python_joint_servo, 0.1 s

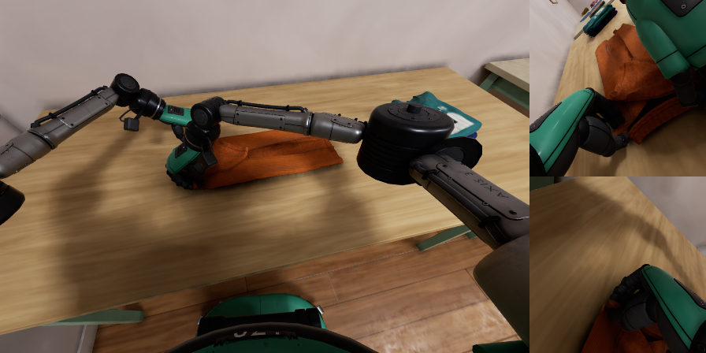R joints 84 5 -91 72 95 -57 -37, 453 161 16, 1 -8 -100, -15 98 -8, 10, tips 14 33 124, 21 57 125, 4 59 125, -13 57 122, -28 58 109. L joints 75 37 -70 58 112 -67 -73, 606 173 17, 1 -10 -100, -15 98 -10, 16, tips 15 -29 125, 21 -60 126, 4 -59 125, -13 -57 122, -27 -60 109. Torso joints 221. Base. Camera 143 -5 461, 59 -5 -81, -7 -100 1
right.servo_j([1.463, 0.079, -1.583, 1.259, 1.667, -0.994, -0.646])
right.gripper.move(0.010)
right.move_thumb(0.014, 0.033, 0.124)
right.move_index(0.021, 0.057, 0.125)
right.move_middle(0.004, 0.059, 0.125)
right.move_ring(-0.013, 0.057, 0.122)
right.move_little(-0.028, 0.058, 0.109)
left.servo_j([1.301, 0.645, -1.219, 1.013, 1.949, -1.175, -1.273])
left.gripper.move(0.016)
left.move_thumb(0.015, -0.029, 0.125)
left.move_index(0.021, -0.060, 0.126)
left.move_middle(0.004, -0.059, 0.125)
left.move_ring(-0.013, -0.057, 0.122)
left.move_little(-0.027, -0.060, 0.109)
torso.move(0.221)
base.move(0.000, 0.000, 0.000)

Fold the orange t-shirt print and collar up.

right.servo_j([1.460, 0.081, -1.584, 1.254, 1.667, -0.996, -0.651])
right.gripper.move(0.000)
right.move_thumb(0.015, 0.038, 0.124)
right.move_index(0.021, 0.053, 0.125)
right.move_middle(0.004, 0.055, 0.125)
right.move_ring(-0.013, 0.052, 0.122)
right.move_little(-0.028, 0.053, 0.109)
left.servo_j([1.297, 0.640, -1.218, 1.004, 1.952, -1.175, -1.281])
left.gripper.move(0.005)
left.move_thumb(0.015, -0.036, 0.125)
left.move_index(0.021, -0.055, 0.126)
left.move_middle(0.004, -0.054, 0.125)
left.move_ring(-0.013, -0.052, 0.122)
left.move_little(-0.027, -0.056, 0.109)
